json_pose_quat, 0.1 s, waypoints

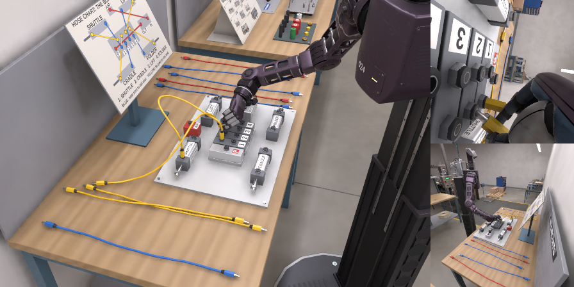R 392 -358 953, 81 5 -58, -1 100 7, 3, tips 13 28 104, 13 49 104, 6 38 53, -8 37 46, -18 35 42. Base. Camera 656 779 1839, -16 -75 -64, -98 21 -1
{"arm": {"position": [0.392, -0.358, 0.953], "rotation": [0.456, 0.011, 0.889, 0.032], "gripper": 0.003, "thumb": [0.013, 0.028, 0.104], "index": [0.013, 0.049, 0.104], "middle": [0.006, 0.038, 0.053], "ring": [-0.008, 0.037, 0.046], "little": [-0.018, 0.035, 0.042]}, "base": [0.000, 0.000, 0.000]}

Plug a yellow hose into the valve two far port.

{"arm": {"position": [0.391, -0.357, 0.951], "rotation": [0.456, 0.012, 0.889, 0.032], "gripper": 0.000, "thumb": [0.015, 0.042, 0.100], "index": [0.015, 0.037, 0.100], "ring": [-0.009, 0.036, 0.047], "little": [-0.018, 0.034, 0.043]}}
